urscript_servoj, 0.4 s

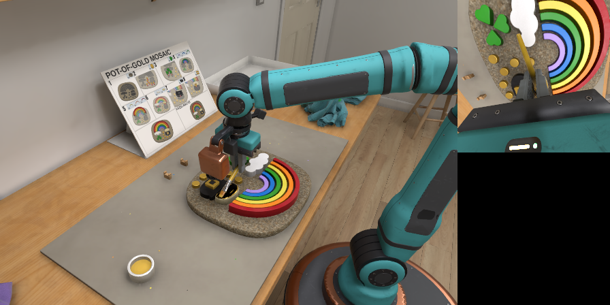R joints -42 -13 117 -7 79 -62, 402 276 99, 3 -12 -99, -96 -27 0, 10. Camera -124 783 645, 61 -55 -57, -65 -76 2
servoj([-0.7381, -0.2352, 2.0473, -0.1162, 1.3869, -1.0800])
rq_move(232)

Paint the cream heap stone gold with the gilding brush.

servoj([-0.7382, -0.2254, 2.0400, -0.1239, 1.3895, -1.0783])
rq_move(240)
